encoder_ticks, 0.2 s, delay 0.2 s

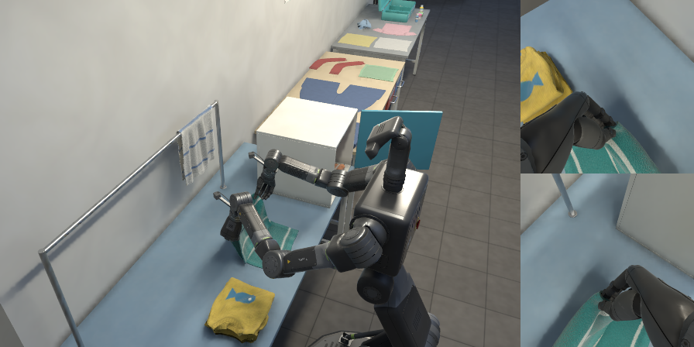R joints 48 16 -23 65 25 -91 99, 621 -213 158, 17 59 -79, 22 -80 -55, 0, tips 17 40 125, 22 52 126, 6 52 127, -13 47 122, -28 50 109. L joints 50 3 -38 67 20 -95 127, 600 48 158, 27 -56 -79, -9 -83 55, 0, tips 16 -39 124, 22 -50 126, 4 -48 126, -13 -47 122, -28 -49 110. Torso joints 393. Base. Camera -201 1190 1439, 40 -71 -58, -87 -49 -2
2597,2233,1781,2792,2331,1008,3171,0,17,40,125,22,52,126,6,52,127,-13,47,122,-28,50,109,2621,2082,1615,2805,2277,967,3497,0,16,-39,124,22,-50,126,4,-48,126,-13,-47,122,-28,-49,110,393,0,0,2048

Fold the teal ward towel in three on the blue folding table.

2505,2262,1795,2913,2320,1044,3198,0,22,86,96,18,23,111,5,37,118,-13,48,122,-28,49,109,2550,2110,1593,2915,2231,981,3539,0,22,-84,97,17,-23,111,6,-34,117,-13,-46,122,-27,-49,110,393,0,0,2048
